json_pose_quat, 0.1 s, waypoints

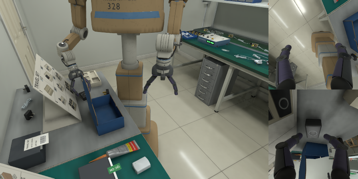R 233 -277 893, 35 36 -86, -72 70 0, 62, tips 0 -40 146, 0 39 147. L 407 192 1037, 0 0 -100, 0 -100 0, 126, tips 0 75 146, 0 -74 147. Base. Camera 1044 129 1480, -82 -8 -56, -9 100 -1
{"right": {"position": [0.233, -0.277, 0.893], "rotation": [0.239, -0.375, 0.890, 0.101], "gripper": 0.062, "thumb": [0.000, -0.040, 0.146], "index": [0.000, 0.039, 0.147]}, "left": {"position": [0.407, 0.192, 1.037], "rotation": [0.000, -1.000, 0.000, 0.001], "gripper": 0.126, "thumb": [0.000, 0.075, 0.146], "index": [0.000, -0.074, 0.147]}, "base": [0.000, 0.000, 0.000]}

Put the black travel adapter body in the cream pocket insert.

{"right": {"position": [0.236, -0.276, 0.883], "rotation": [0.240, -0.374, 0.890, 0.099], "gripper": 0.061, "thumb": [0.000, -0.040, 0.147]}, "left": {"position": [0.406, 0.192, 1.037], "rotation": [0.000, -1.000, 0.000, 0.000]}}
